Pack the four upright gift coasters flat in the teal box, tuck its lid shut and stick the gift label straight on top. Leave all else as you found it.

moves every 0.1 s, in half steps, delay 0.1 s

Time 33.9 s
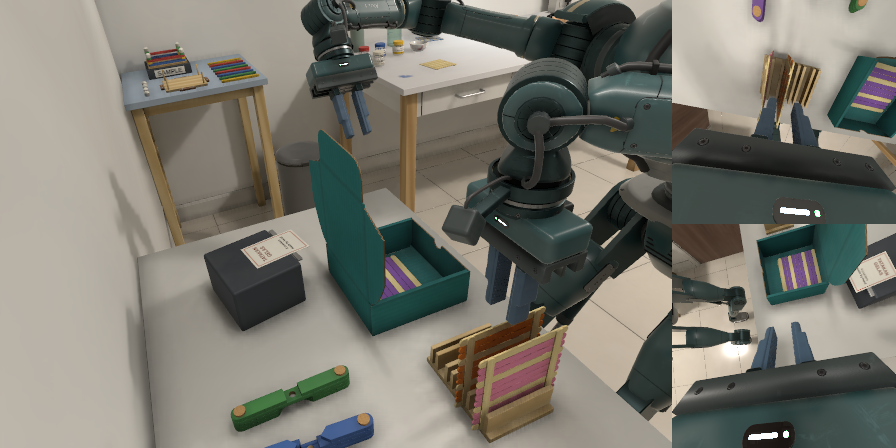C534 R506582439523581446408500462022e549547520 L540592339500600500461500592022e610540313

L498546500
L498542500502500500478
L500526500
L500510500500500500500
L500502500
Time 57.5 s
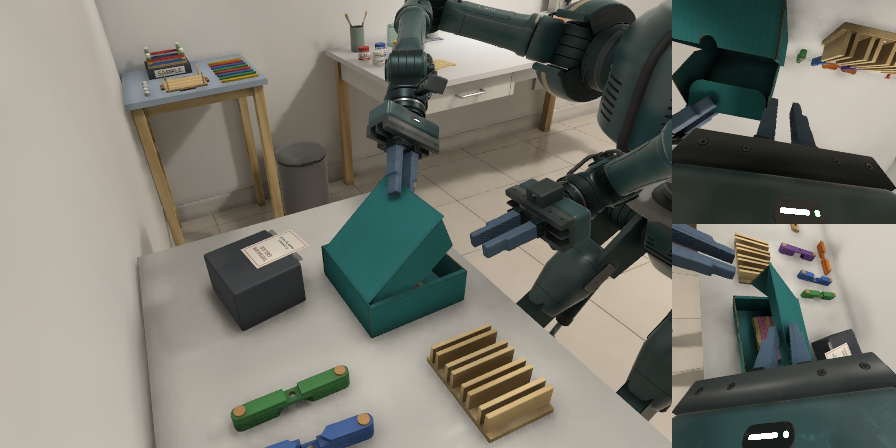C534 R521592399486563423423444468016e546544514 L543596374408523469530492405018e592535334

R519534508 L484496480474534461500e579464422
R517540508 L482498478471540455500e594480411
R515540506 L482496476469544454500e597490420
R514540505502498496500 L482494478469544454497e585492438
R512532505505498488500 L484496478469544454500e564492462
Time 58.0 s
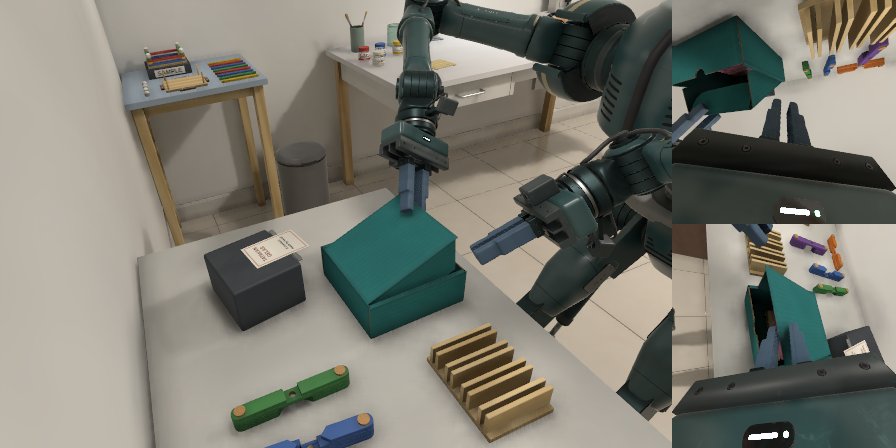C534 R525601402488563423423445467016e546547515 L539596368416553490487463408004e614529315

R511524507508498479508 L486496476469544452500e544486480
R513518507513500473500 L486494476469544454500e526468505
R513512507513500471517 L489494475468544456495e510454523
R514518505508498479500 L489494473469542454500e492472523
R512524505503498490526 L489492471467542454500e476498516
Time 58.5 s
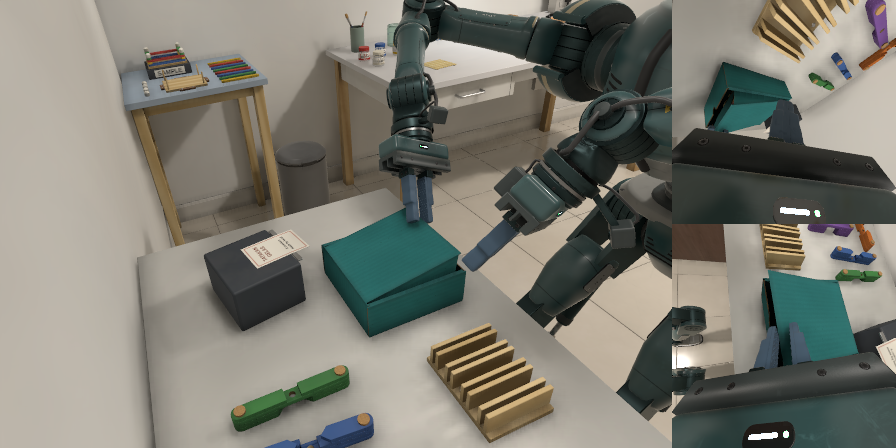C534 R529606403502571429415464462016e545550514 L535594361443582499439456434000e620522316

R508528503 L491494473469542454500
R506530503500500504530 L493496473470540457500
R504530502497500508500 L496496481481528470500
R502528502495500508500 L499500492492514485500
R500520500497500506500
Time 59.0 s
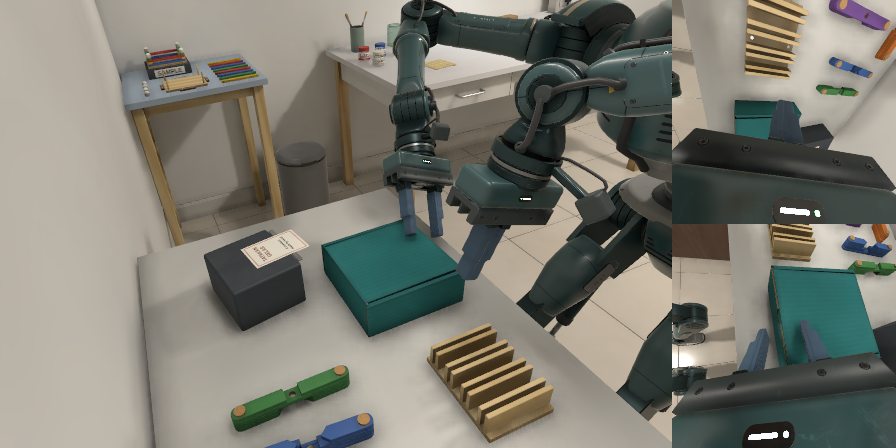C534 R530613404500570428416462462047e544552514 L533592356469595494413469463000e613523320

R500510500 L500500500
R500510500
R500508500502500500500
hold
hold
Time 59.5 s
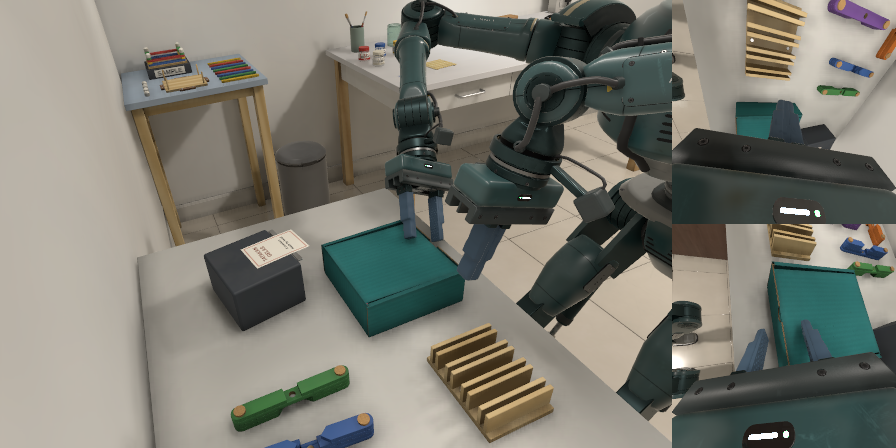C534 R530614404498568427417458463047e544552514 L534592355469595493412469464000e612523320

R500498502 L494502503504502500500
R497486508 L489504507508502503500
R494458515 L483508512515504506500
R485436525502502502500e518476524 L478508516521506508500
R460436522505506515500e516460516 L474508517525506509500
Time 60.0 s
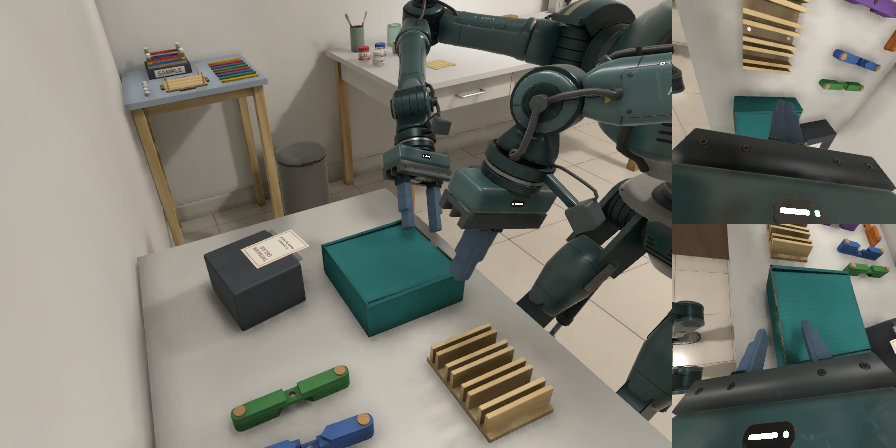C534 R528606407498569428417459463047e547550518 L530594358466594504412470463000e612527318

R432456513511512527500e507458495 L472510519527506509500
R404478498516518540500e494456465 L472510521529506509500
R385494488521522548504e484456442 L472510521529506509500
R375496485522524555500e479466429 L472510521527506509500
R377496487520524554500e477484427 L472508519527506509500
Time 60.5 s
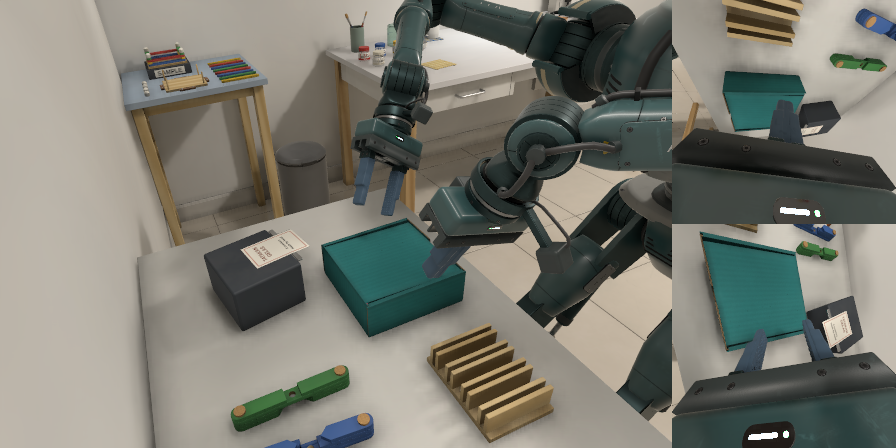C534 R503600407461572442431436467051e545539508 L523596363460587529412473461000e611537313

R391494489517522548500e479498435 L476506518523506508500
R409496488516518540500 L480506514519504508500
R445496492509512525500 L489504509512502505500
R474500497505506513500 L496502504506500503500
L500500502502500500500
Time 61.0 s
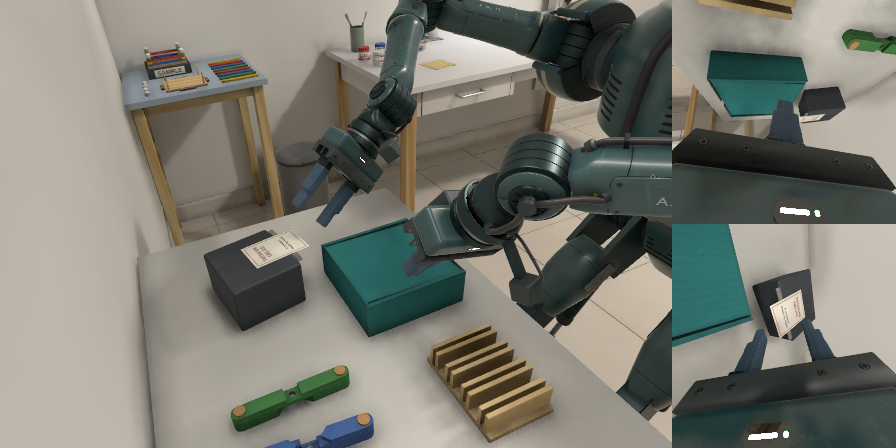C534 R483599405434562457448421466051e541540497 L519598366456579543413474459000e610544311

R498502500
hold
hold
R492508495
R483516490
R474524483 L498500500
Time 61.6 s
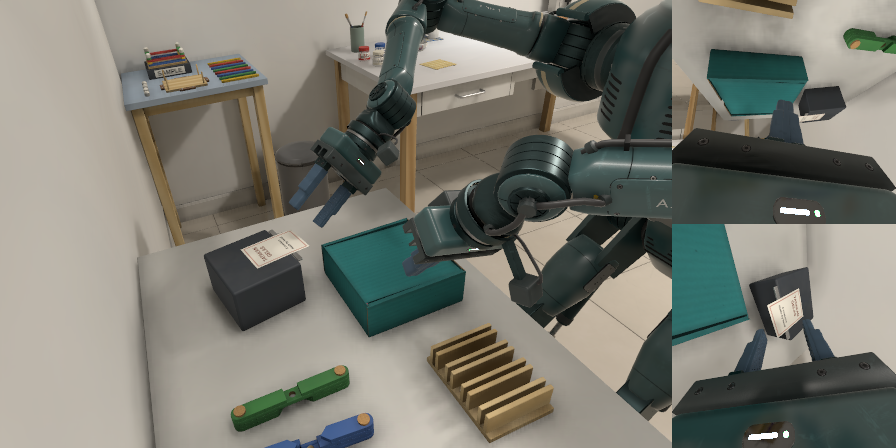C534 R482600404434562457448421466051e540541495 L519598367457579543412474459000e610544311

R472524481
R479520486
R489510493500500500460
R492504495500500500460
R494504497500500500460
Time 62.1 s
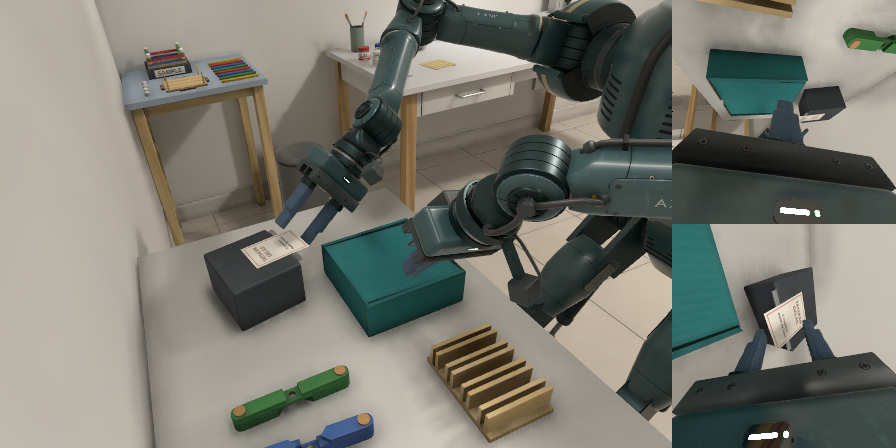C534 R477605401434562457448421466047e539544490 L518598367457579543412474459000e610544311

R498504498500500500460
R500502500500500500467
R500500500
hold
hold
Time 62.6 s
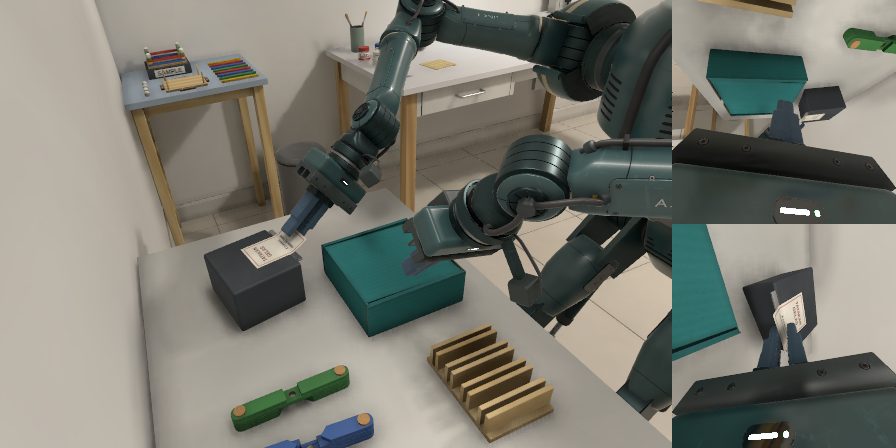C534 R476606400434562457448421466002e539545490 L518598367457579543412474459000e610544311

hold
R500492500
R500482500
R500464500e508476503
R504450500e510466503
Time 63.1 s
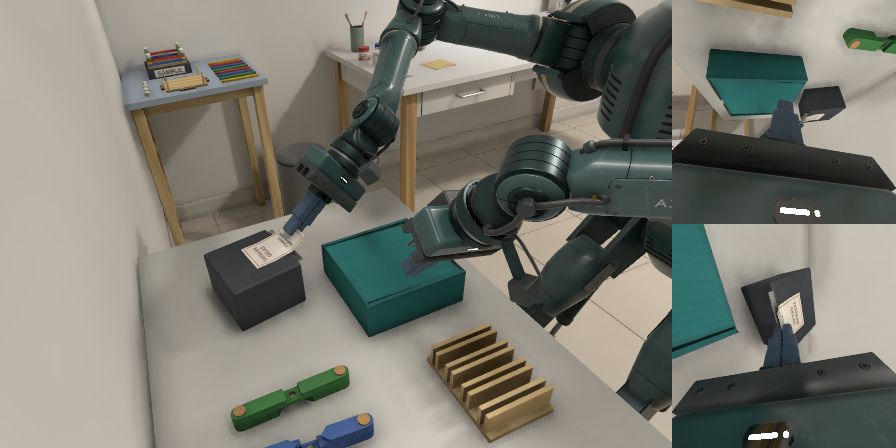C534 R476604400434562457448421466000e539544490 L518598366457579543412474459000e610544311

R520444498500502500500e512464505
R539450494500504500500e512466505
R568472487500508500500e510472499
R592490482500512500500
R609504477500514500500
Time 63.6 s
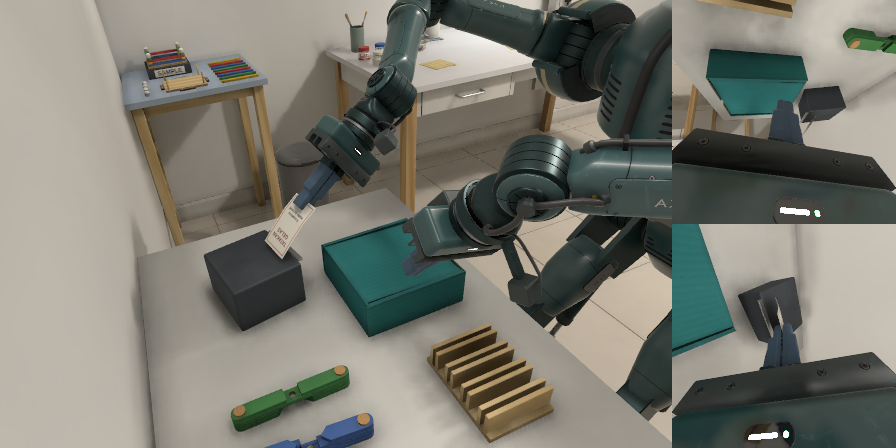C534 R484592399433562459447421468000e542535491 L518598366457579543412474459000e610544311

R613510478500514500500
R607512479500512500500e503486454
R594510482500512500500e505484450
R568508487500508500500
R539504492500504500500
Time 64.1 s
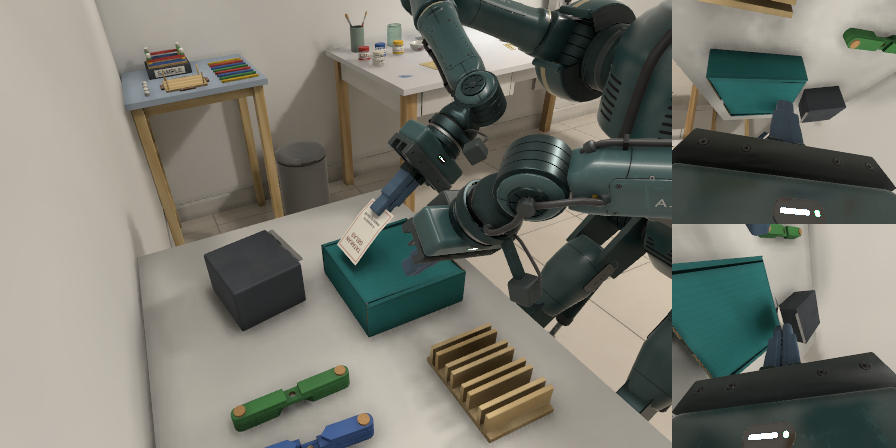C534 R514594393428561468444421475000e543531479 L519598366457579543412474459000e610544311

R514502497
hold
hold
hold
R498516500 L489502511500504500500
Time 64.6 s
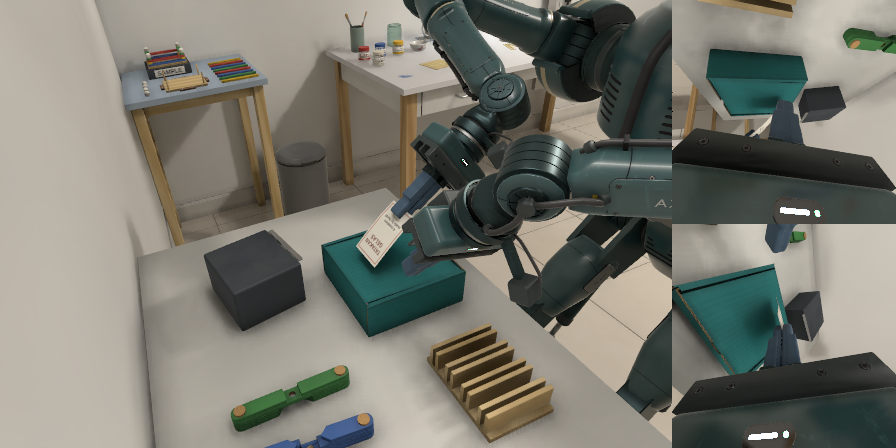C534 R517594393428561468444421476000e543531478 L518598367457579543412474459000e610544311

R500532502 L477504524500506500500
R508540505 L474508541e463500528
R515540508 L474512554e460494534
R517538508 L473518566e456500540
R515540506 L471526569e453506543
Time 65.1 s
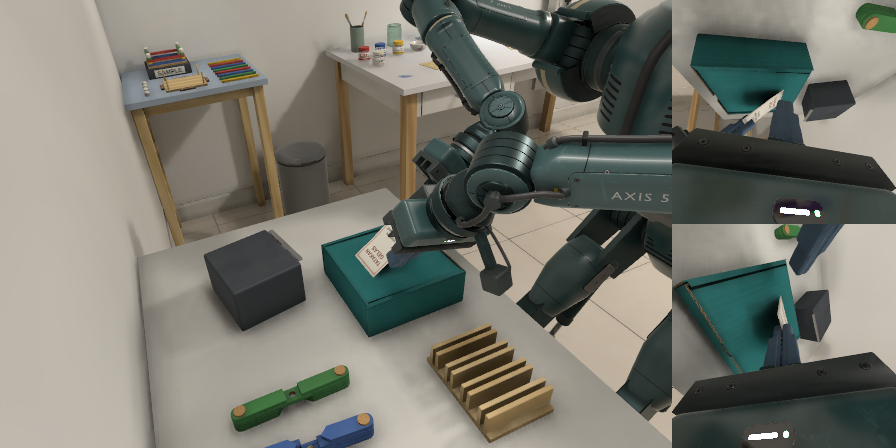C534 R519602394428561468444421475000e541535477 L513599374458579544411474462000e603544317

R510532503 L473534562e457510542
R506522503 L479536546e468512533
R502512500 L487534525e480514520
R502504500 L495528512e489514509
L500520504e496512502
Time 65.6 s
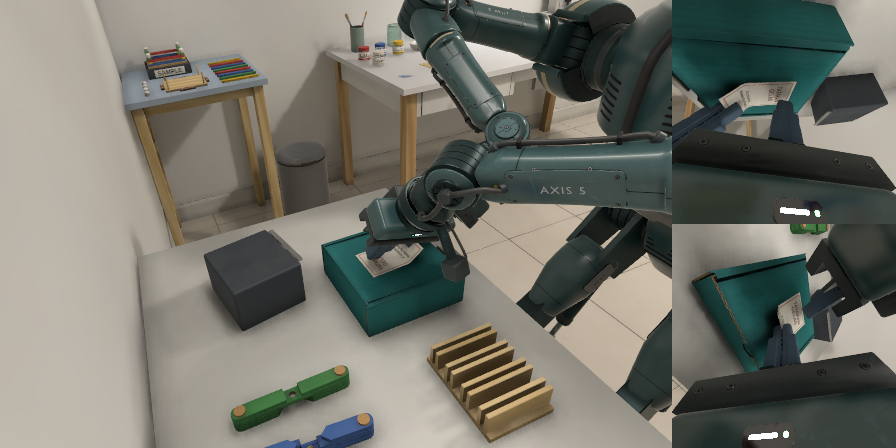C534 R521609395428561468444421476000e540539475 L507608388458579544411474462000e593548326

L500514500e500504500
R500500500
hold
hold
R498498500500500500512 L500508498
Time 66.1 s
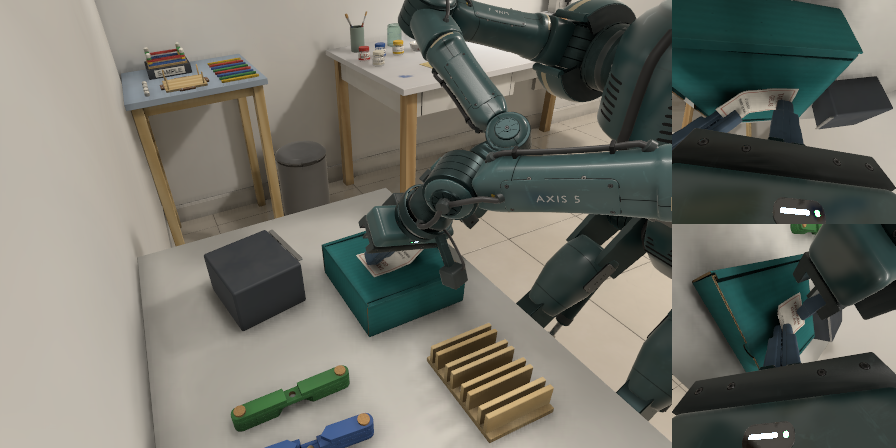C534 R521609395427561468444421475000e540539475 L507610389457579544411474462000e593548326

hold
R496496500
R500496500
R514498505
R531500513
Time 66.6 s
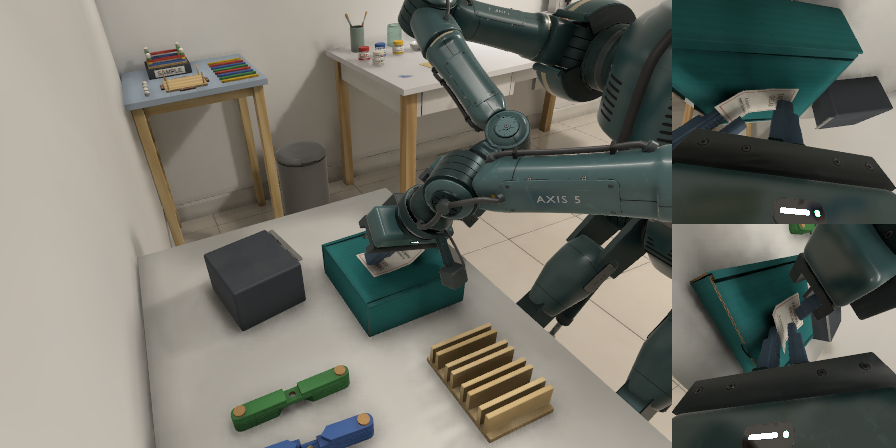C534 R521608395427561468444421475012e540539475 L507610389457579544412474462000e593548326

R548496521
R554490526e506484501 L500506500
R534484526 L500496500
R507476527500500500514 L504486500
R492464533 L523488510
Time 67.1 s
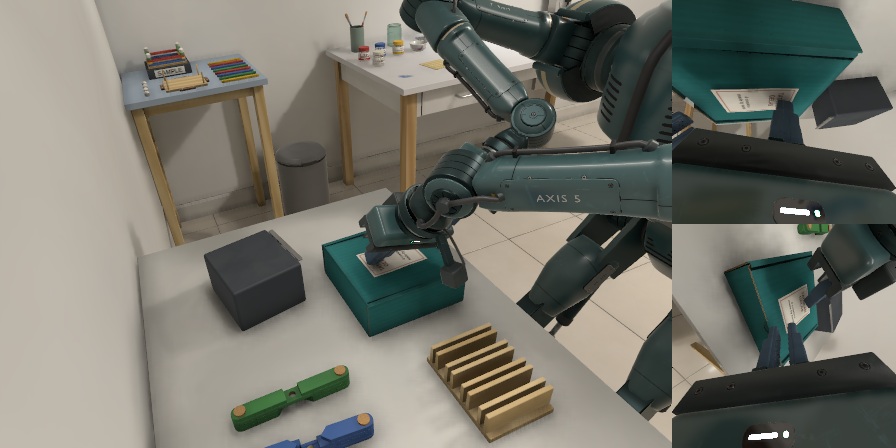C534 R531606400428561468444421475013e541536476 L507610389458579544411474462000e593548326

R488454541500500500534 L543498517
R483448543 L535512514
R480448540500500500525 L514518505
R480452534e522472557 L500516500
R483458528e521476546 L500508500
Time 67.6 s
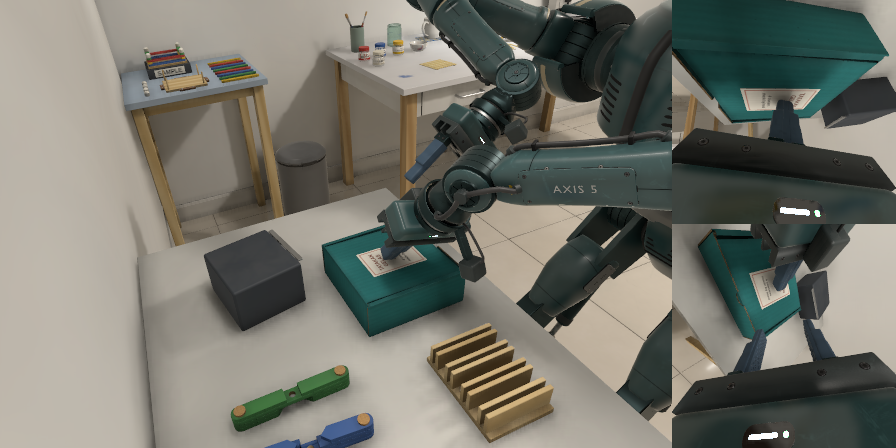C534 R527592412427561468444421476059e546528495 L514610391457579544412474461000e595546324

R488474517e513488530 L500496500
R493490507 L504488500
L525488511e510476497
L546498519e515468495
L535510516e508484497
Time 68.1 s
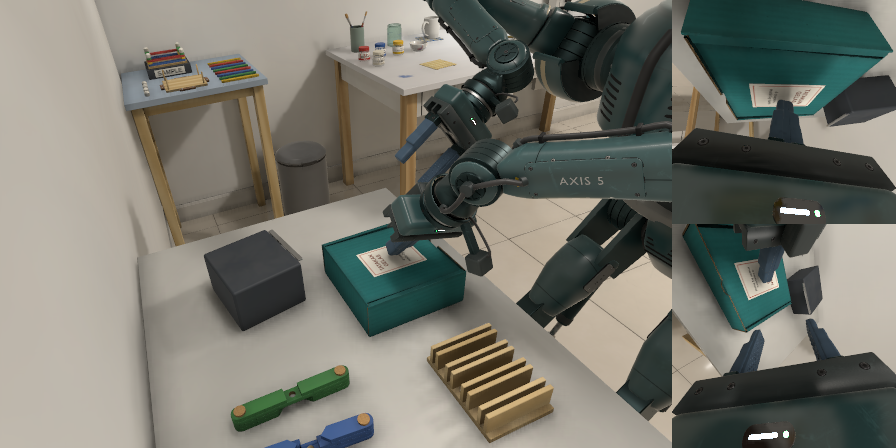C534 R525588414428561468444421476059e547527499 L517609393458579544411474462000e596543324

L514520505
L502518500
hold
hold
L500494500
L502476498500500498532e506488499
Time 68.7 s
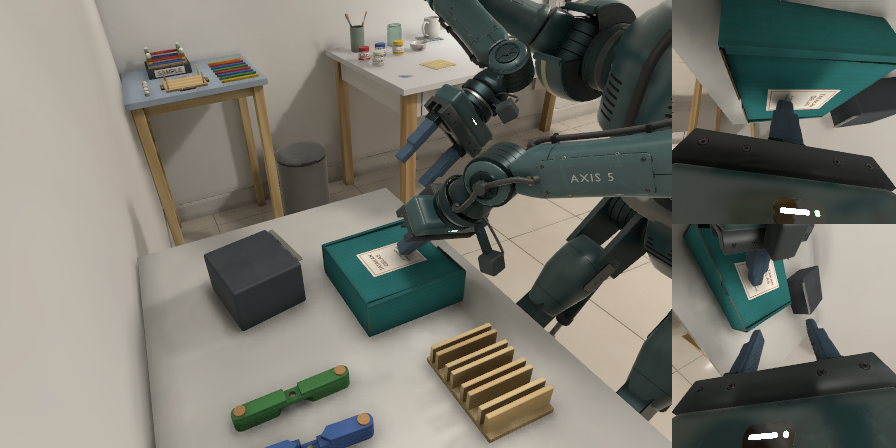C534 R525588414427561468444421476059e547527499 L520610394457579544412473461000e597541324

L503458488e515482492
L510450477500500500540e526480481
L523442454500502500539e544482464
L535436435500502500540
L544436424500500500533
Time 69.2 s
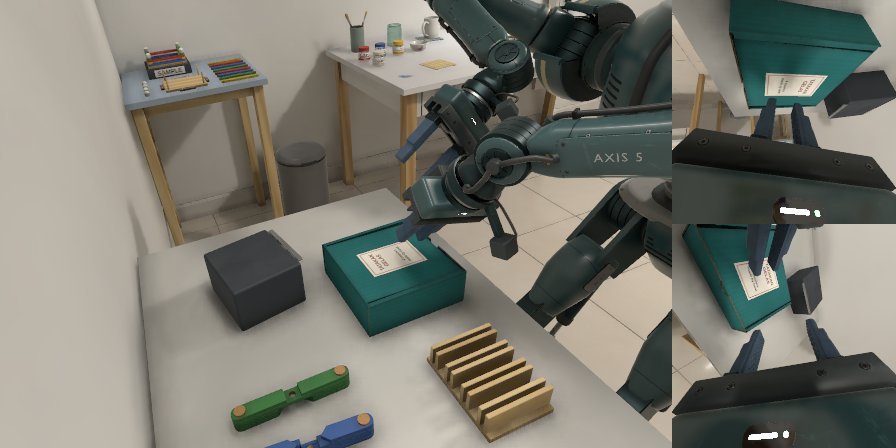C534 R525588414428561468444421476059e547526499 L524598387458579544411474462032e607537316

L544446426
L532462441
L520478464e532498483
L510490485e515494495
hold
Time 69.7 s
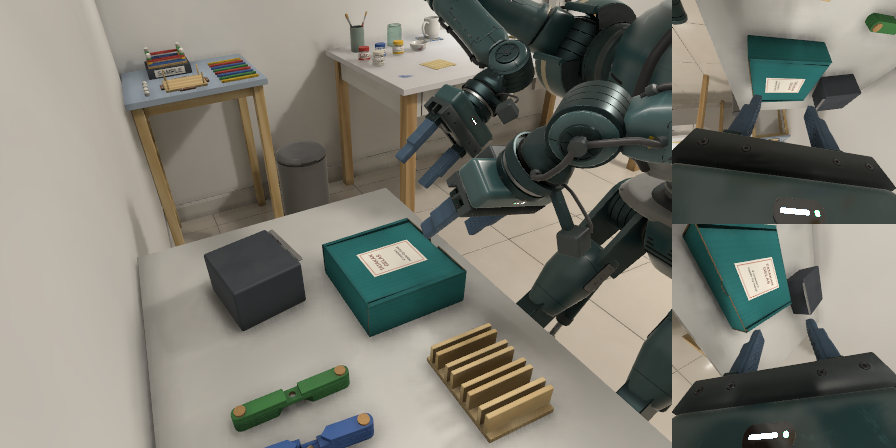C534 R525588414428561468444421476059e547527499 L532588373457579544411474462060e618537309

hold
hold
hold
hold
hold
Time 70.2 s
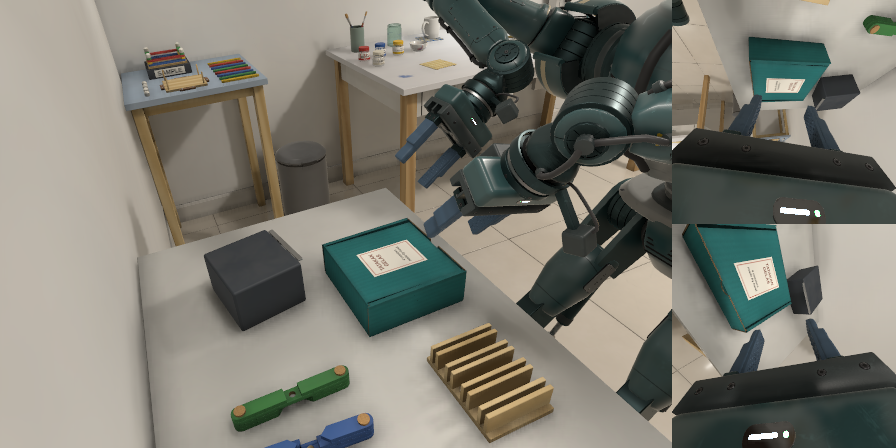C534 R525588414427561468444421476059e547527499 L532587372458579544411474462060e619536309

hold
hold
hold
hold
hold
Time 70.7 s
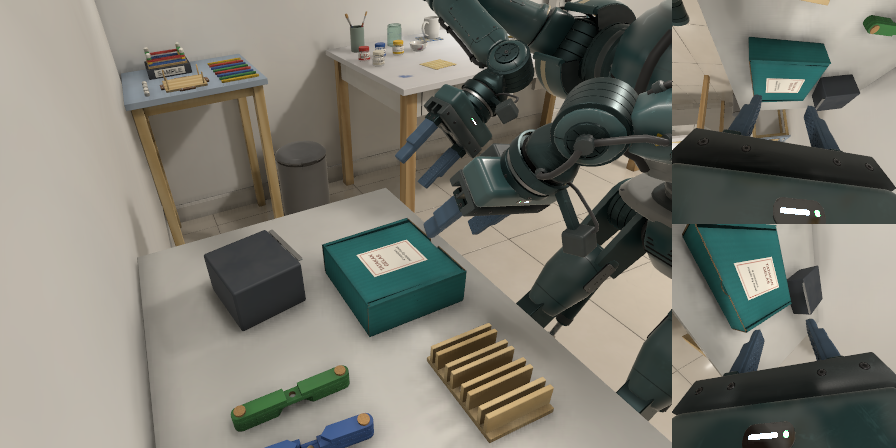C534 R525588414427561468444421476059e547527499 L532587372458579544411474462060e619536309

done
